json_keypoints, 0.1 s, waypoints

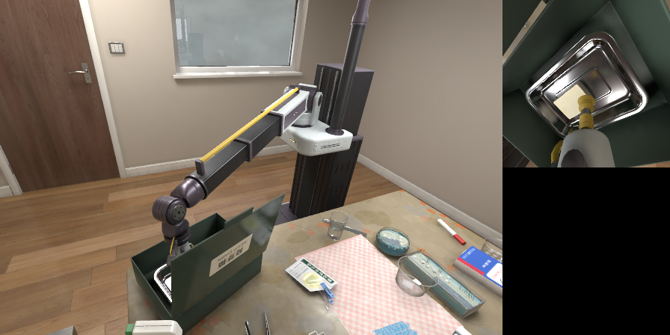R 756 541 806, -15 18 -97, 99 -6 -16, 40. Camera 827 1052 1420, -38 -78 -49, -91 41 5
{"arm": {"points": [773.6, 518.9, 922.8, 726.4, 542.5, 810.9, 785.5, 539.1, 801.4]}}

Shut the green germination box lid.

{"arm": {"points": [776.0, 514.0, 955.1, 720.4, 553.0, 851.7, 778.1, 547.5, 836.0]}}
